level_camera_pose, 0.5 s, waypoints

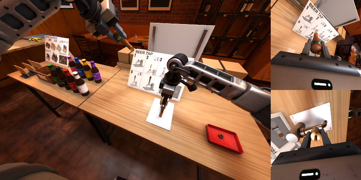R 159 361 323, 0 100 0, -45 0 -89, 33. L -65 90 440, 51 67 55, 85 -48 -22, 30. Base. Camera 495, 0 67 75, 100 0 0
R540590331500600500455500411033 L484523360551567555585452478030 B500500500

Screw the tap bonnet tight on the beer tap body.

R540590331500600500455500411046 L484523360551567555585452478000
